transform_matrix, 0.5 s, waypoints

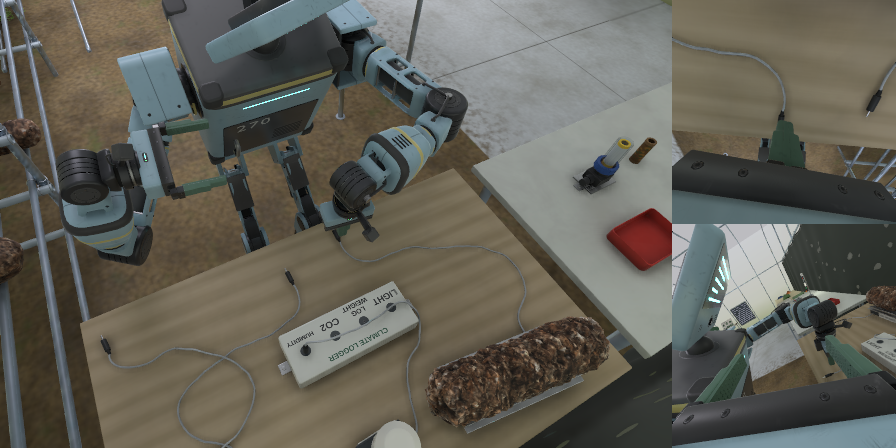R 365 -205 1213, 8 99 -9, 96 -10 -25, 110. L 465 25 937, -15 1 -99, -13 -99 1, 0. Base. Camera 929 -266 1768, -48 29 -83, 46 89 3
right matrix: 0.261 0.962 0.076 0.365 0.070 -0.097 0.993 -0.205 0.963 -0.254 -0.093 1.213; gripper: 0.110
left matrix: 0.981 -0.128 -0.147 0.465 -0.128 -0.992 0.012 0.025 -0.147 0.007 -0.989 0.937; gripper: 0.000
base: 0.000 0.000 0.000

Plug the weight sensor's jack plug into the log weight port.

right matrix: 0.260 0.963 0.076 0.365 0.071 -0.097 0.993 -0.205 0.963 -0.253 -0.093 1.213
left matrix: 0.956 -0.107 -0.274 0.454 -0.105 -0.994 0.021 0.027 -0.275 0.009 -0.961 0.928; gripper: 0.027
